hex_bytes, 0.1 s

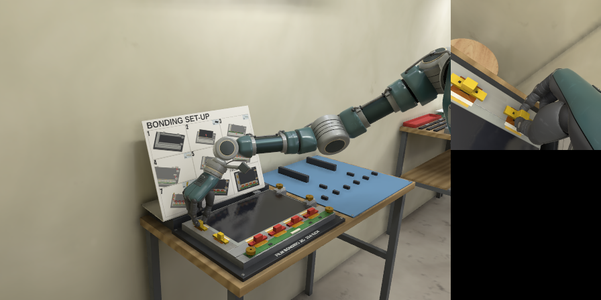R -68 515 951, -1 100 0, -76 -1 -65, 0, tips 15 36 124, 16 58 125, 7 45 63, -10 42 56, -22 42 51. Base. Camera 565, 0 30 95, 100 -1 0

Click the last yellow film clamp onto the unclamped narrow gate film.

800800800800800800FFF800800800800800800800800800800800800800800800800800800
